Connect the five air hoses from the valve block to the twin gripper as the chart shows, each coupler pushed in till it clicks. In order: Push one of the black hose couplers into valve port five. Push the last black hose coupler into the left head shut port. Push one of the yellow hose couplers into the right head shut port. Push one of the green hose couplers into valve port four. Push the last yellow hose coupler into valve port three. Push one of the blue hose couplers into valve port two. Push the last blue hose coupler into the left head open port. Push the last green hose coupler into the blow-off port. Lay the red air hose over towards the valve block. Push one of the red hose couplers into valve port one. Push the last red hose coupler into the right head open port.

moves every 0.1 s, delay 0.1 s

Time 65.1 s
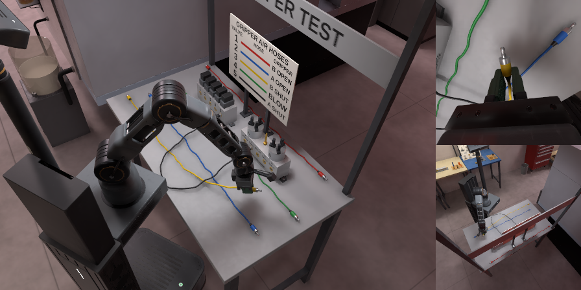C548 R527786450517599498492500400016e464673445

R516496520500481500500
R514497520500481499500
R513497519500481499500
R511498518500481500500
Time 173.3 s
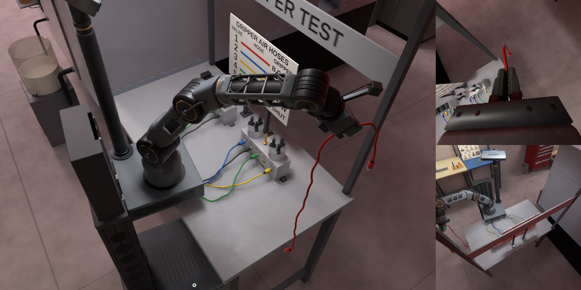C548 R580660404568572512518500402006e483665437

hold
hold
hold
hold
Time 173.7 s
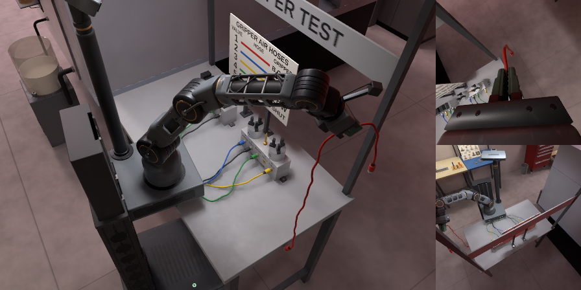C548 R580660404568572512518500402006e483665437

hold
hold
hold
hold
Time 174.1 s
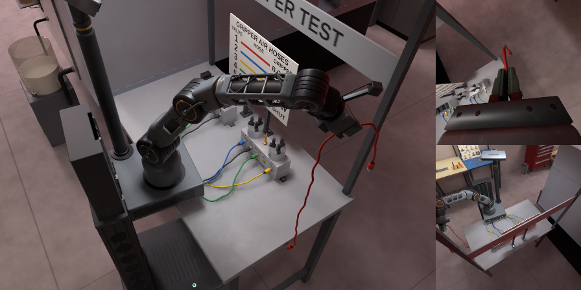C548 R580660404568572512518500402006e483665437

hold
hold
hold
hold
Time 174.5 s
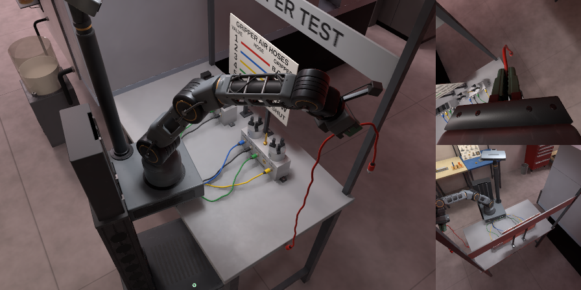C548 R580660404568572512518500402006e483665437

hold
hold
hold
hold
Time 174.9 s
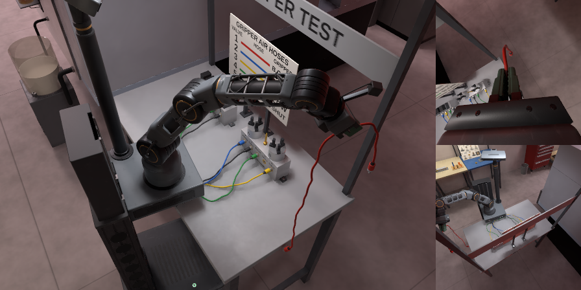C548 R580660404568572512518500402006e483665437

hold
hold
hold
hold
